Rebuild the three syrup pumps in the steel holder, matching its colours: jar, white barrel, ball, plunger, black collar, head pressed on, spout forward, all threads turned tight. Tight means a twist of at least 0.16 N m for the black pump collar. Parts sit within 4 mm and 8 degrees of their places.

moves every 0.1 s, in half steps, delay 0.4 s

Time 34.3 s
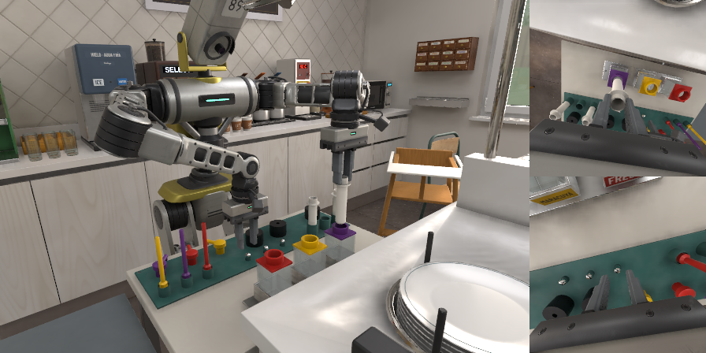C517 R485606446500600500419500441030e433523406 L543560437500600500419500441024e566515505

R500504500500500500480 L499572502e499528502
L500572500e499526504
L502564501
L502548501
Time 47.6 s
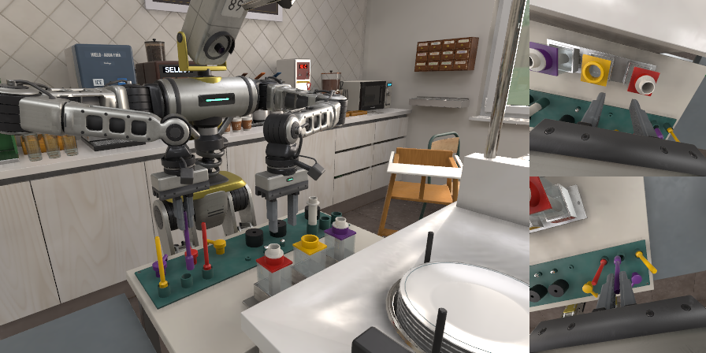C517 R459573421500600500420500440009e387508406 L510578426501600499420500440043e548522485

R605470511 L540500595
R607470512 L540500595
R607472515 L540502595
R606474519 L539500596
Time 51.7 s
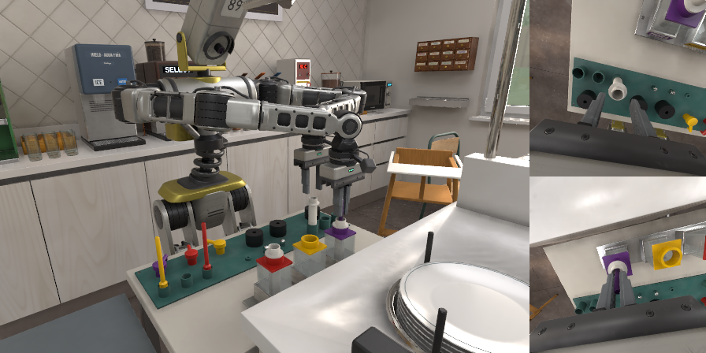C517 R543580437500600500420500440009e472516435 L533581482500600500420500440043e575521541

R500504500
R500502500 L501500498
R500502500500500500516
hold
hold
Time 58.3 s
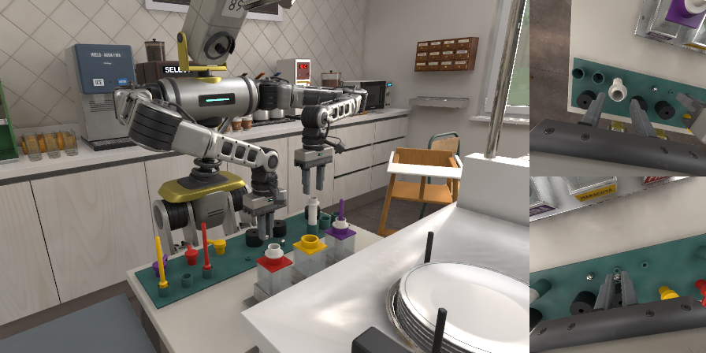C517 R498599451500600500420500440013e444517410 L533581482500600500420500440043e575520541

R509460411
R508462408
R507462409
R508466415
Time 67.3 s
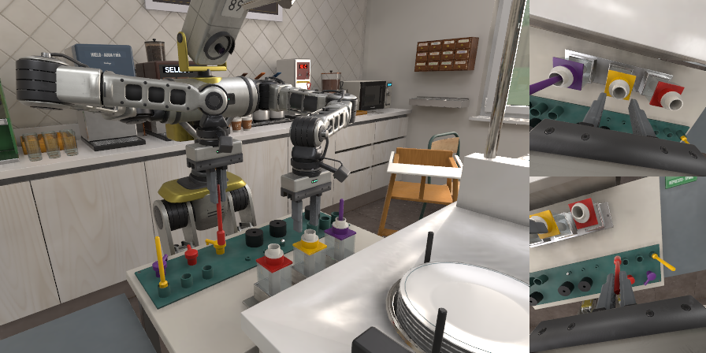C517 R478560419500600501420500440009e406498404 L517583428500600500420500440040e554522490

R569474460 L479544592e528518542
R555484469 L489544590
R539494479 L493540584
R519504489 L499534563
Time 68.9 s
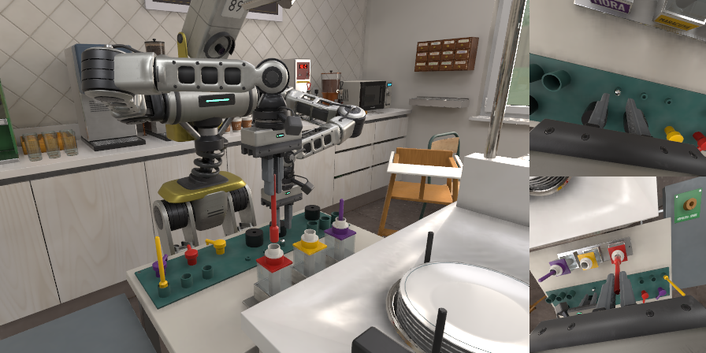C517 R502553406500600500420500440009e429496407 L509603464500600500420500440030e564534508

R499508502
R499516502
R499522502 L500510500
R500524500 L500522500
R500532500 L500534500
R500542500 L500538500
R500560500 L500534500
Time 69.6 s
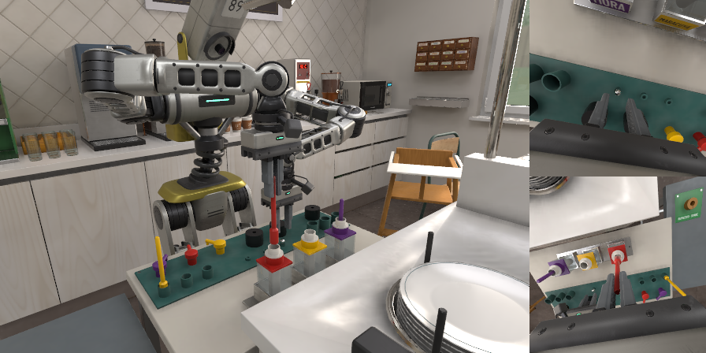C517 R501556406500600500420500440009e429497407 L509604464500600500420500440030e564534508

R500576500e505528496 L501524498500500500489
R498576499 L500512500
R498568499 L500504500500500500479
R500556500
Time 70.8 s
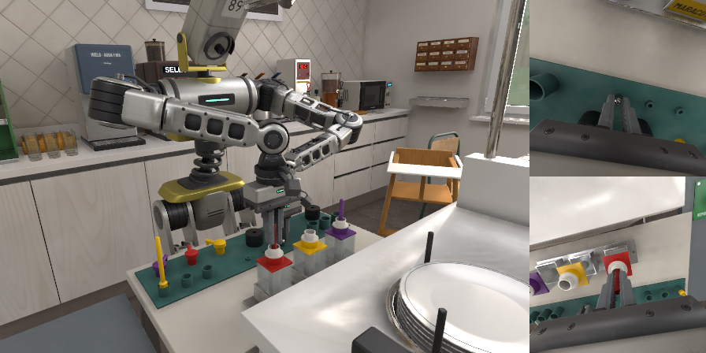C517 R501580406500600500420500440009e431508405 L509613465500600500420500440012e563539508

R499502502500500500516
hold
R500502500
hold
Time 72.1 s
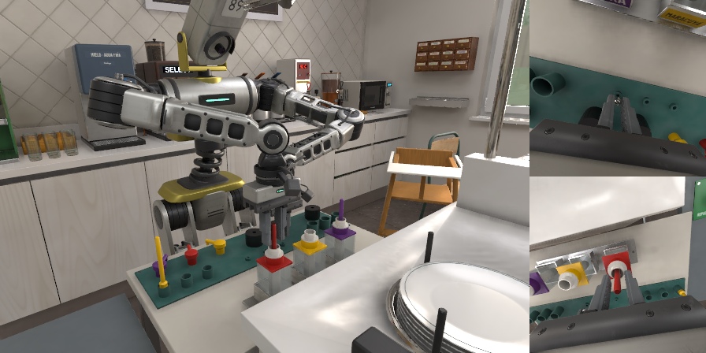C517 R501577406500600500420500440025e431507405 L510602462500600500420500440012e564533507

R439486503 L529450411e476468456
R415496508 L528454408e472470455
R401502510 L527458410e469476458
R399504510 L527464417e465482457
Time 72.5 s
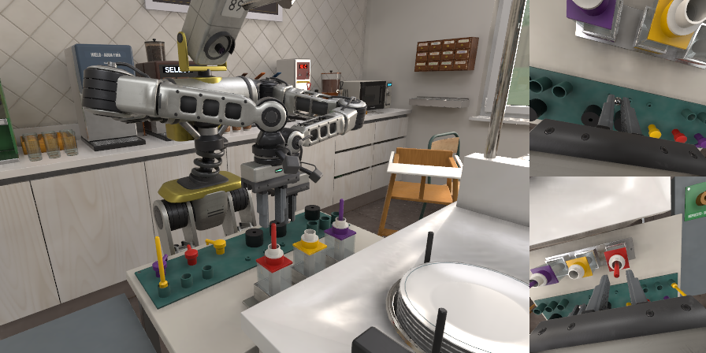C517 R499568406501600500420500440030e426502405 L514589449500600501420500440012e562525500

R397508512 L520476435e469488465
R396510510 L514488455e477494477
R395510512 L507502478e489496489
R395510512 L503508492e497502498
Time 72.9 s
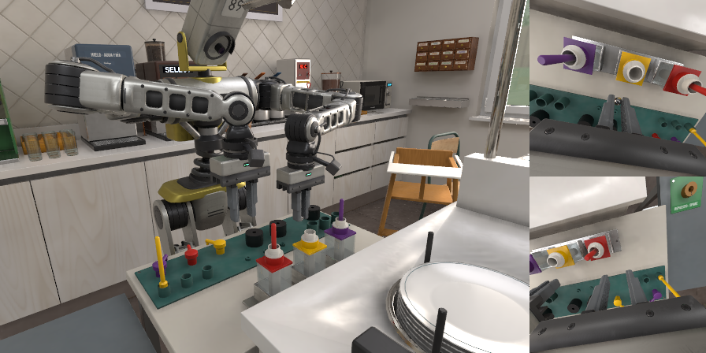C517 R481567408501600500420501440030e406501403 L520579430500600501420500440012e555520491

R400510511 L500508500
R410512509 L499506502
R431514507 L500506500
R454514504
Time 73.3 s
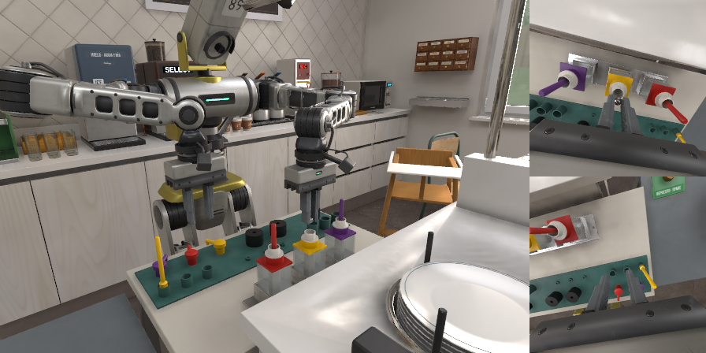C517 R455569411501600500420501440030e383504408 L523577421500600500420500440012e552519487

R477514500
R493512499
R500508500
R500506500
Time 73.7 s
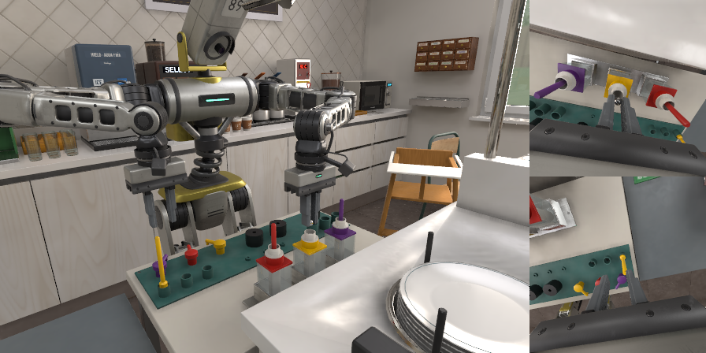C517 R440572412501600500420501440030e368508416 L522578421500600500420500440012e551520487

hold
R500502500
hold
hold
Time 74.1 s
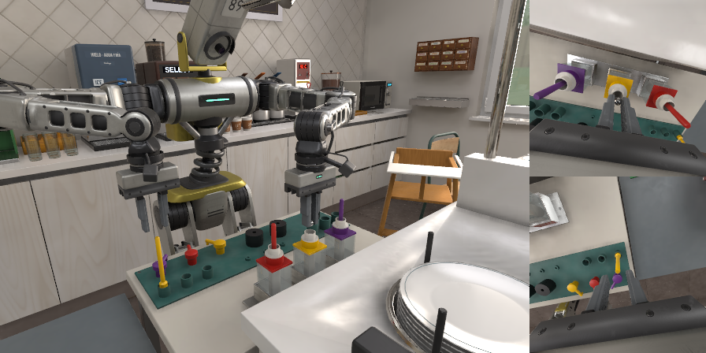C517 R439574412500600500420500440030e367509416 L523578421500600500420500440012e551520487

hold
R500516500 L499508502
R500536500 L499516502
R500552500 L499522502
R501558498e515504491 L500520500
R500550500e511506493 L500512500
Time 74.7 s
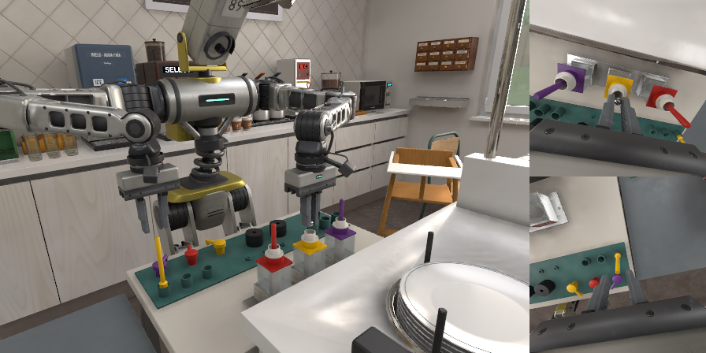C517 R439575412501600500420500440030e367510416 L522578421500600500420500440012e551520487

R500534500e512506494
R500518500e508506496
hold
hold
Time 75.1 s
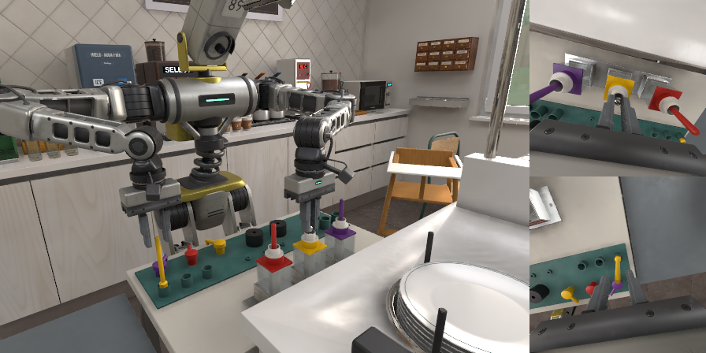C517 R439586412500600500420500440030e370511414 L522582422500600500420500440012e551522487

R500500500500500500486
hold
hold
hold
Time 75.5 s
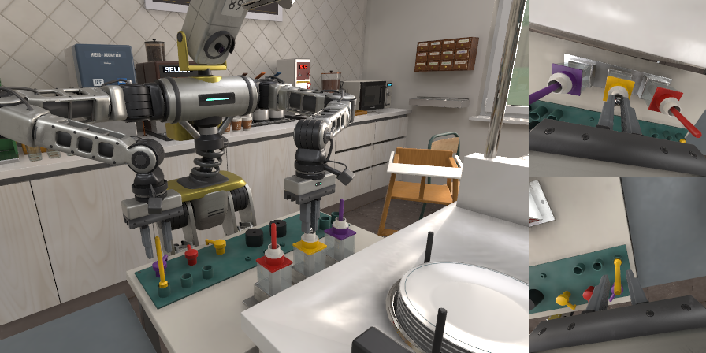C517 R439589412500600500420500440030e370512414 L522583422500600500420500440012e551522487

R500500500500500500484
hold
hold
hold
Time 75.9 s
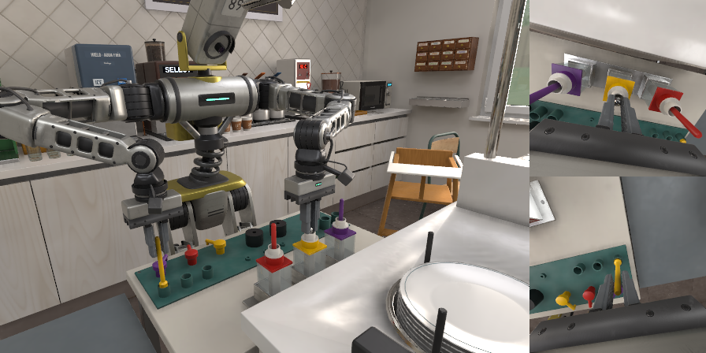C517 R439589412500600500420500440016e370512414 L522583422500600500420500440012e551522487

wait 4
R500486500 L500500500500500500512
R500472500
R504462501
R513456503 L500498500500500500540
R535456504 L501490506500500500540
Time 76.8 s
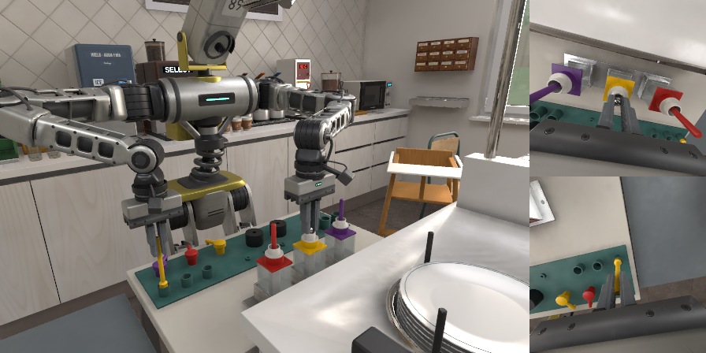C517 R439587412500600500420500440009e370512414 L522583422500600500420500440024e551522487

R556460506 L501484516500500500518
R577462509 L501490538
R588462510e593468466 L499500563
R594462512e596466471 L501508584
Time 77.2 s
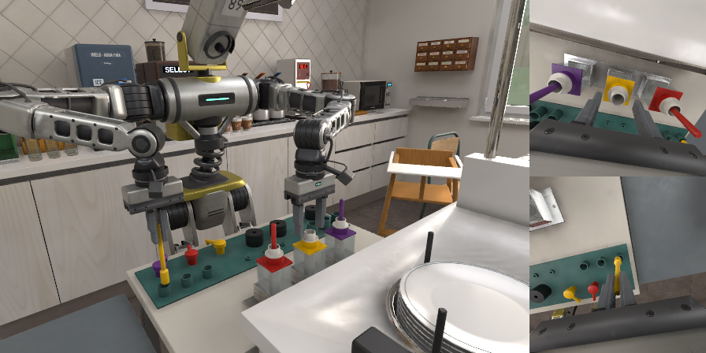C517 R442579412500600500420500440009e372509413 L522582422500600500420500440064e552521488

R595464511e593470478 L502514598
R595466511 L505518605
R595466511 L506524606e542506576
R597466512 L510524604e539506581
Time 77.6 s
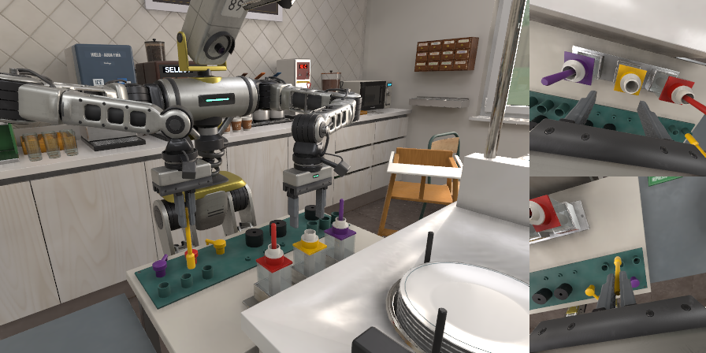C517 R461571414500600500420500440009e390503406 L522581434500600500420500440072e559522496

R595466511 L513524604e533508584
R595468511 L516524603e528506588
R597468509 L518524600e524500592
R597468509 L521524600
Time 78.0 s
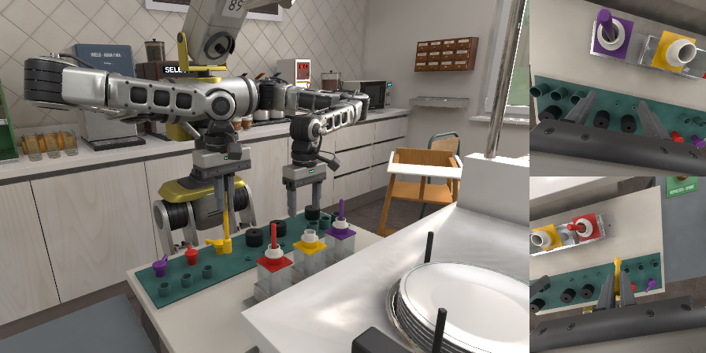C517 R481564417500600500420500440009e411498404 L524585457500600500420500440072e569523513

R595468511 L524524600
R590472511 L527524599
R581476510 L529524596
R562484508 L530524592
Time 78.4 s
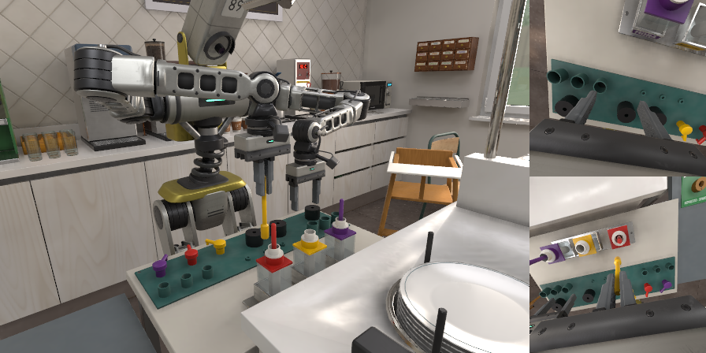C517 R502556419500600500420500440009e431495408 L528591479500600500420500440072e574524533

R544494506 L528522585
R522504502 L521520564
R506508499 L517518541
R500508497 L510516520
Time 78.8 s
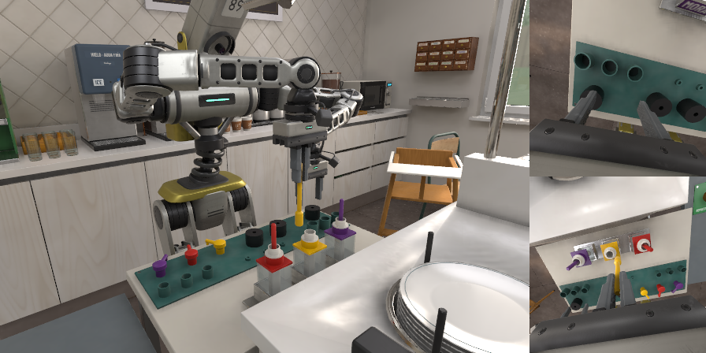C517 R520551421500600501420500440009e448495415 L534596500500600500420500440072e573523558

R500506497 L505514506
R500504500 L501510498
R500504500 L498506499
hold
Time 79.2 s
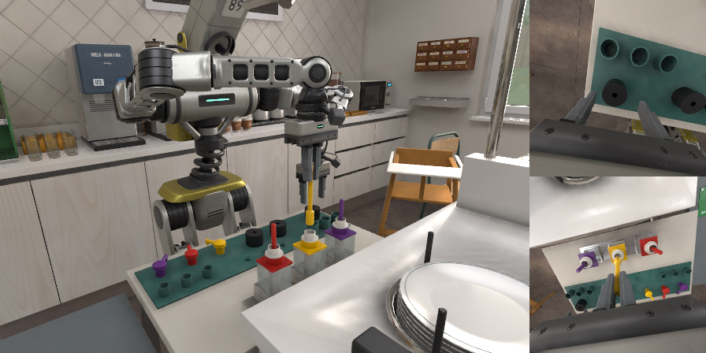C517 R522552422500600500420500440009e450496416 L537600510500600500420500440072e569521570

L500502500
hold
hold
hold
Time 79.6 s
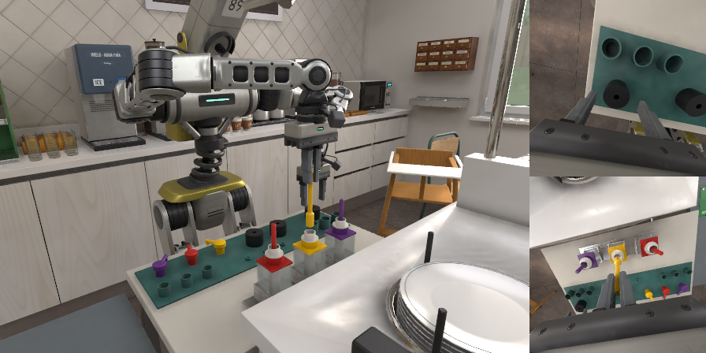C517 R522553421500600500420500440009e450496416 L538601510500600500420500440072e569521570

R500508500
R501516498
R501522498
R500524500
R500534500
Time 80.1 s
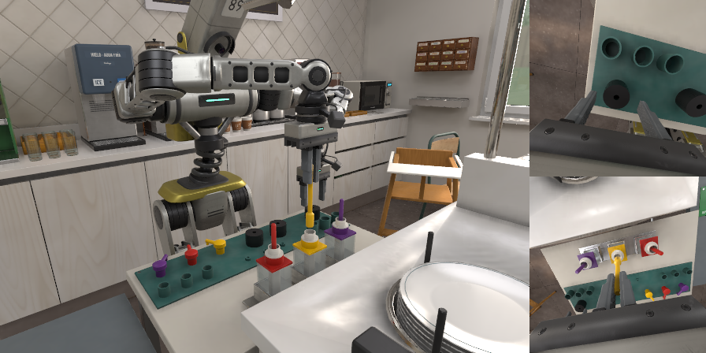C517 R522554421500600500420500440009e450497416 L538602510500600500420500440072e570521569

R500544500
R500562500
R500576500
R500576500
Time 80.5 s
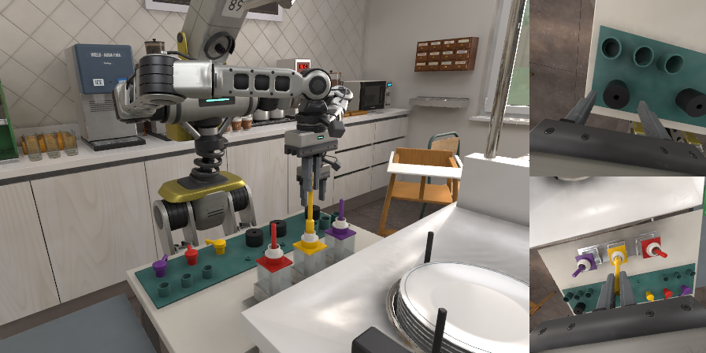C517 R523559421500600500420500440009e451499416 L538602510500600500420500440072e570521569

R500568500
R500556500e506520502
R500544500
R500534500
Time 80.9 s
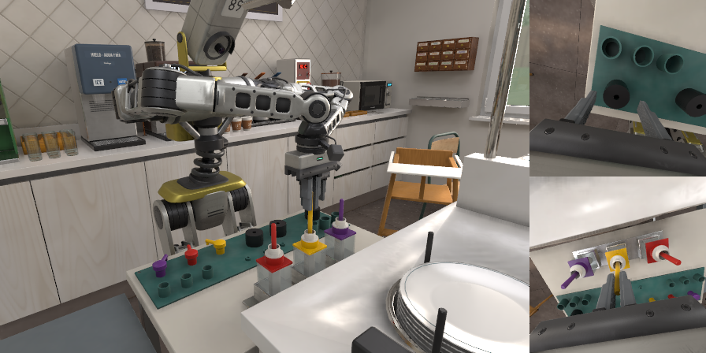C517 R523572421500600500420500440009e452506415 L538602510500600500420500440072e570521569

R500528500
R500526500
hold
hold
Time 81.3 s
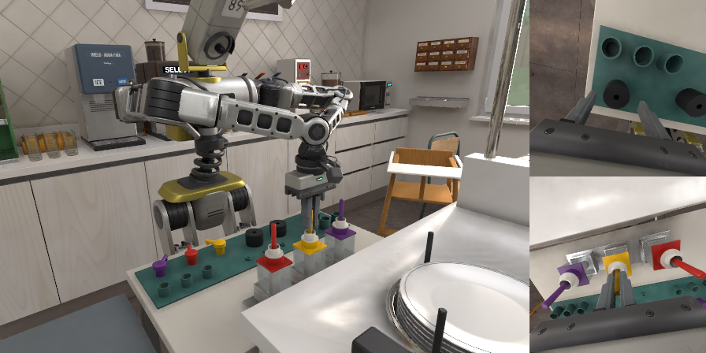C517 R523580421500600500420500440009e453509415 L538602510500600500420500440072e570521569

R498514499
R498504499
R500502500
R500502500500500500516
hold
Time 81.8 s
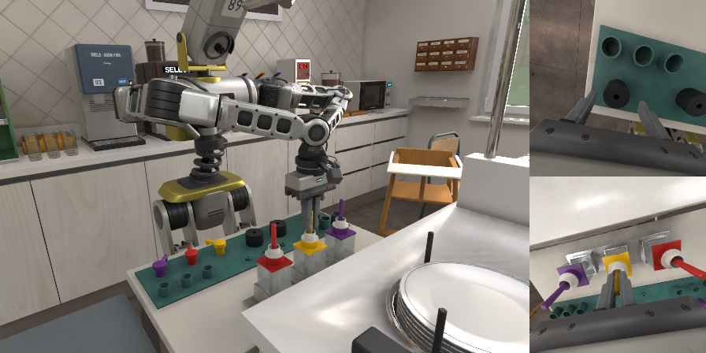C517 R523580421500600500420500440009e453509415 L538602510500600500420500440072e570522569

R500500500
hold
hold
hold
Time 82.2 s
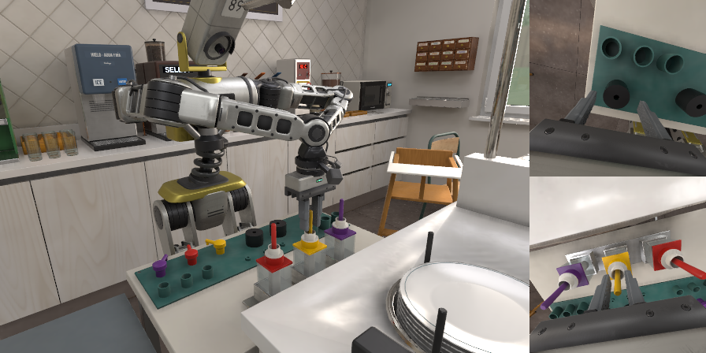C517 R523580421500600500420500440025e452509415 L538602510500600500420500440072e570522569

R500498500
R500486500
R500470500
R500452500
R498446503500500500540
R490460513500500500540
R480486525500500500540
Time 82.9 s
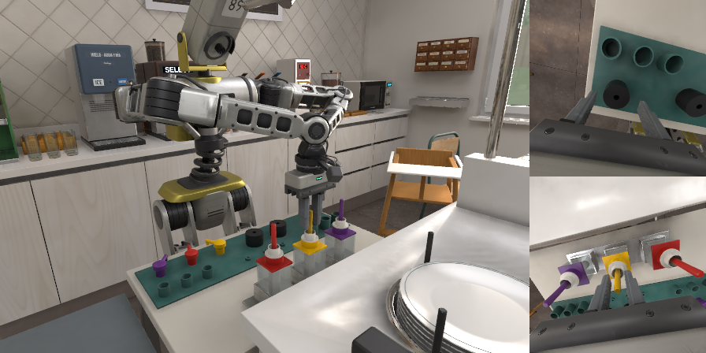C517 R523577421500600500420500440025e452508415 L538602510500600500420500440072e570521569

R467512545500500500514
R455532564
R448544574
R444552578
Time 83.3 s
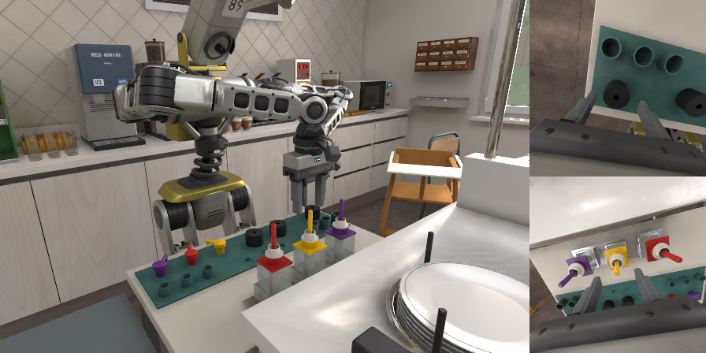C517 R520569425501600500420500440072e450503414 L538602510500600500420500440072e570521569

R441554579
R441554579e503512500
R444554578e509510505
R444554578e517520508 Le500502500
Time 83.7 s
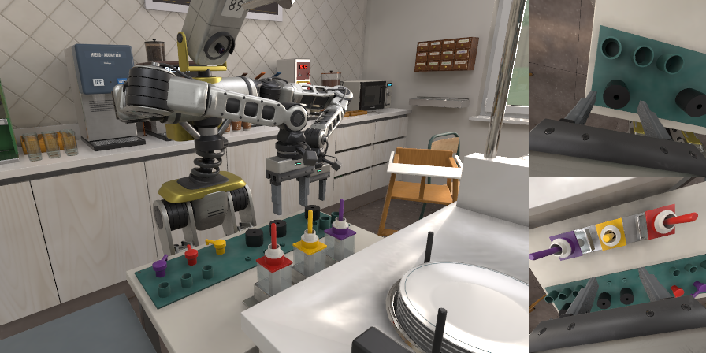C517 R508579441501600500420500440072e445504412 L538602510500600500420500440072e570521569

R447554575
R452550569
R462544552
R476532534
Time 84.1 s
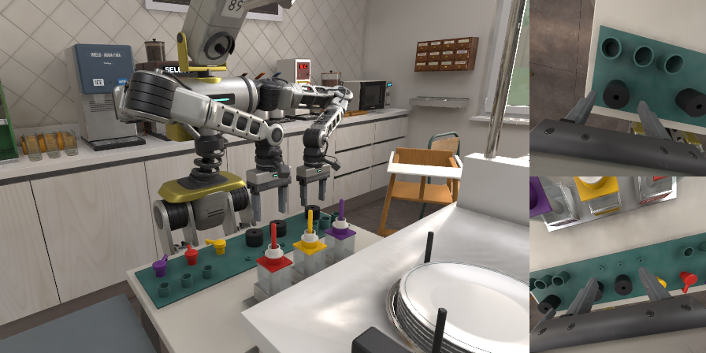C517 R496591458500600500420500440072e447508412 L538601510500600500420500440072e569522570

R488522516
R496514505
R500510500
R500506500
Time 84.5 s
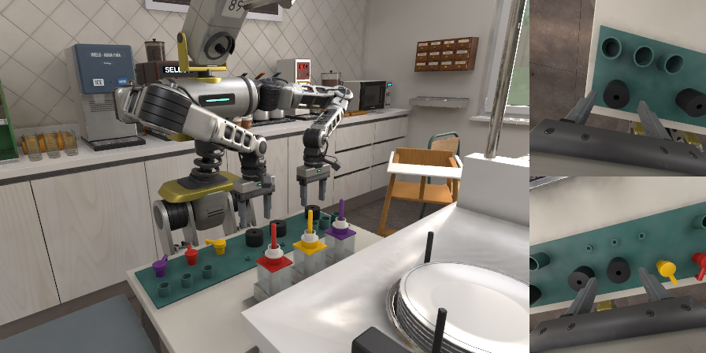C517 R489599468500600500420500440072e451513414 L538602510500600500420500440072e570521569

R500504500
hold
hold
hold
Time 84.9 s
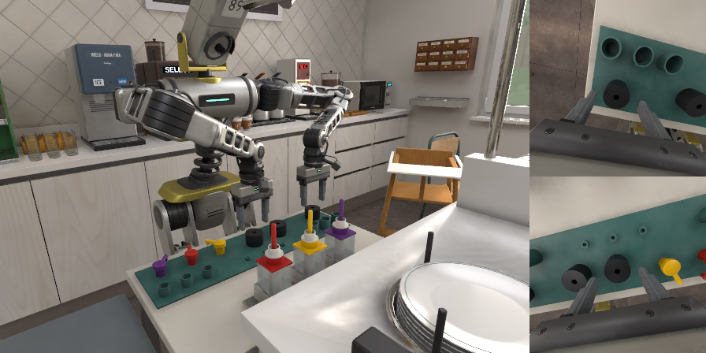C517 R489601468500600500420500440072e452515415 L538602510500600500420500440072e570521569

R501512498 L499512504
R503528500 L498526509
R502542501 L499540507
R500546500 L500546503
R500540500 L500540500
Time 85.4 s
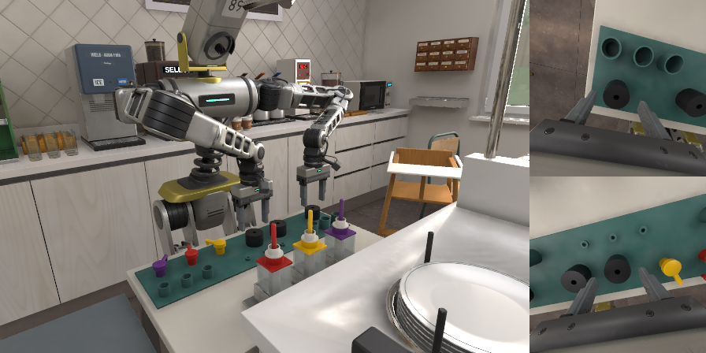C517 R489602468500600500420500440072e452516415 L538602510500600500420500440072e570522569

R500526500 L500528500
R500514500 L500514500
hold
hold
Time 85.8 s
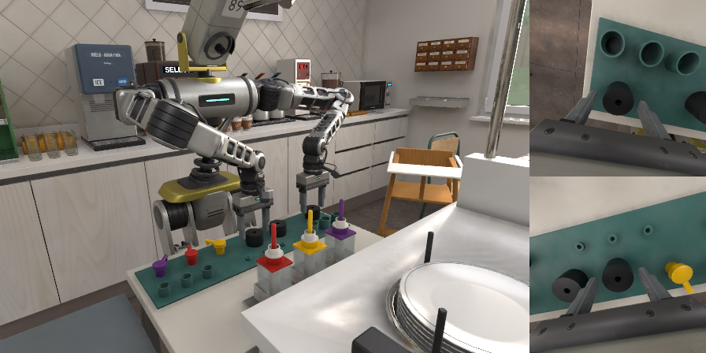C517 R489611468500600500420500440072e453522416 L537611511500600500420500440072e570525567

R500498500500500500487 L500500500500500500486
hold
R500500500
hold
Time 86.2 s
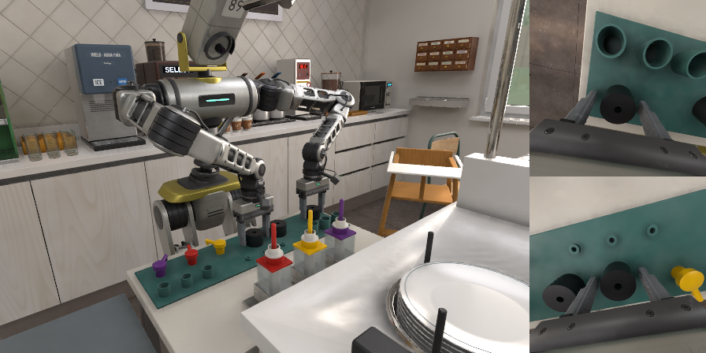C517 R489613468500600500420500440072e453523416 L537613511500600500420500440072e570525566

R500500500500500500489 L500500500500500500489
hold
hold
hold
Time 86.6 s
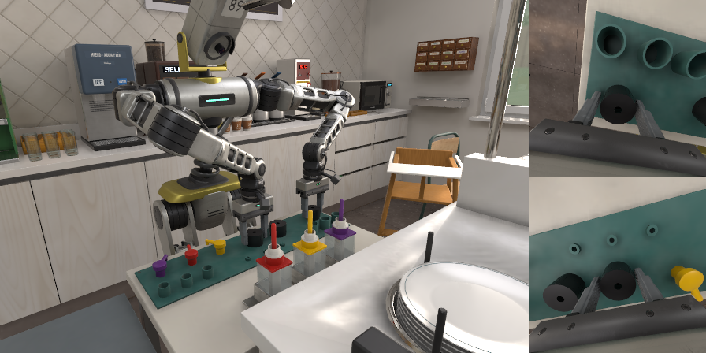C517 R489613468500600500420500440059e453523416 L537613511500600500420500440058e570525566

R500498500 L500498500
R500486497500498500500 L500486497500498500500
R497470490 L502472491
R492456468500496500500 L506456472500496500500
R489446443500494500500 L512444451500494500500
R488440425500492500500 L518438431500494500500e516488454
